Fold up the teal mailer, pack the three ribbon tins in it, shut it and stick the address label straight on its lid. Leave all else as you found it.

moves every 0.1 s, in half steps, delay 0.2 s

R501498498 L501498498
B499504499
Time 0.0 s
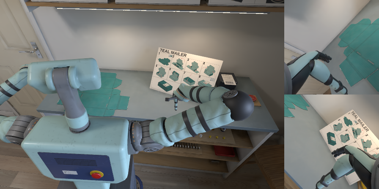C545 R546677411500600500505500600081t513490603i518589604m503590605e569592331 L360666436499600500495500400081t513510603i518411604m503411605e314643357

L499496497 B496515497
R495494496 B493529494
B490541492
B488550490
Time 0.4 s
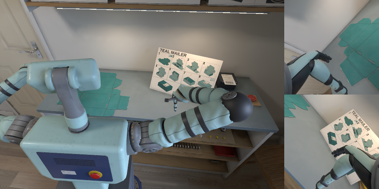C545 R542678409499600500506500600081t513490603i518589604m503590605e563592328 L357665436498600500494500400081t513510603i518411604m503411605e308643357

B487556489
B487557488
B488553489
B489545491
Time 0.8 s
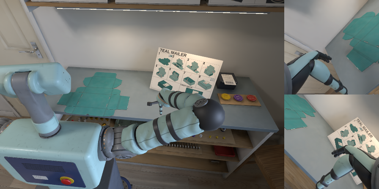C545 R519676401500600500509500600081t513490603i518589604m503590605e539592320 L334666434499600500490500400081t513510603i518411604m503411605e286643357

B491534493
B495522496
hold
hold
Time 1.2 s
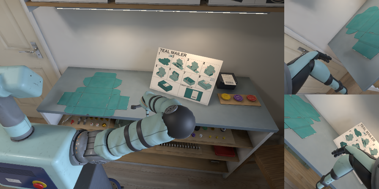C545 R505676397500600500511500599081t513490603i518589604m503590605e526592316 L321666434499600500488500401081t513510603i518411604m503411605e273643358

hold
hold
hold
hold
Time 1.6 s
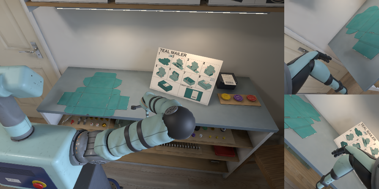C545 R506677397500600500511500599081t513490603i518589604m503590605e523592315 L322666434499600500488500401081t513510603i518411604m503411605e271643358

hold
hold
hold
hold
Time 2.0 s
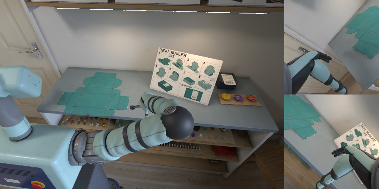C545 R505676397500600500511500599081t513490603i518589604m503590605e523592315 L321666434499600500488500401081t513510603i518411604m503411605e271643358

R499494497 L499494497e497484497
R500480496e501486498 L500480496e492428488
R500462496e504474495 L500462496e494384483
R500452496e509470493 L500450496e499382485
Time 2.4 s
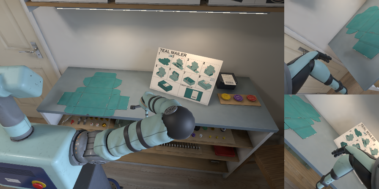C545 R505675397500600500511500599081t513490603i518589604m503590605e523590315 L322665434499600500488500401081t513510603i518411604m503411605e270636357

R501454496e511474493 L500452496e502408490
R501464496e515484495 L499462497e502436494
R500478500e516496497 L499478502e503458499
R499494502 L501494503e503480503
